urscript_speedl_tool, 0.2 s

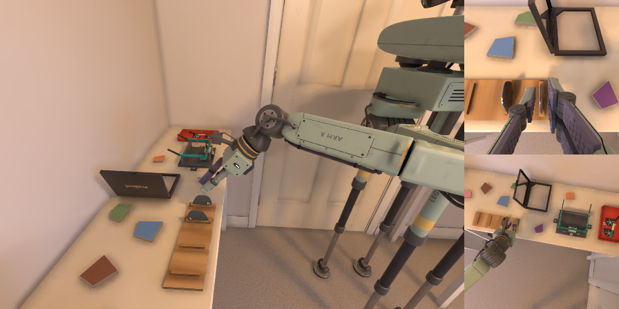R -56 352 461, -64 77 3, 4 0 100, 16. Base. Camera 440, 2 48 87, 100 -3 0

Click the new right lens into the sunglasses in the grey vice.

speedl(in_tool([-0.030, -0.003, 0.090, 0.00, 0.00, 0.00]), a=5)
rq_move(221)
set_base([0.000, 0.000, 0.00])
